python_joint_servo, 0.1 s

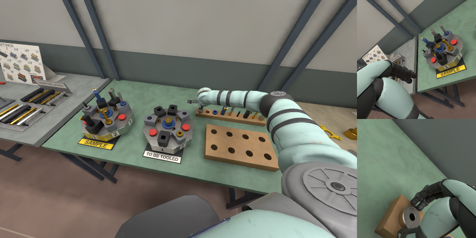R joints 67 58 -81 75 66 -69 106, 602 -367 892, 0 0 -100, 80 -60 0, 41, tips 12 12 104, 20 66 105, 5 66 105. L joints 73 140 -33 137 147 -79 55, 270 329 1275, 0 0 -100, -100 0 0, 81, tips 13 10 103, 18 -89 104, 3 -90 105. Torso joints 305. Base. Head -19 44. Camera 104 -27 1433, 63 -23 -74, -33 -95 2
right.servo_j([1.167, 1.007, -1.406, 1.306, 1.151, -1.213, 1.855])
right.gripper.move(0.041)
right.move_thumb(0.012, 0.012, 0.104)
right.move_index(0.020, 0.066, 0.105)
right.move_middle(0.005, 0.066, 0.105)
left.servo_j([1.277, 2.449, -0.570, 2.386, 2.568, -1.384, 0.956])
left.gripper.move(0.081)
left.move_thumb(0.013, 0.010, 0.103)
left.move_index(0.018, -0.089, 0.104)
left.move_middle(0.003, -0.090, 0.105)
torso.move(0.305)
base.move(0.000, 0.000, 0.000)
head.move(-0.332, 0.768)

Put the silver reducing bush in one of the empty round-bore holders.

right.servo_j([1.166, 1.004, -1.407, 1.303, 1.148, -1.211, 1.856])
right.move_thumb(0.012, 0.014, 0.104)
right.move_middle(0.005, 0.065, 0.105)
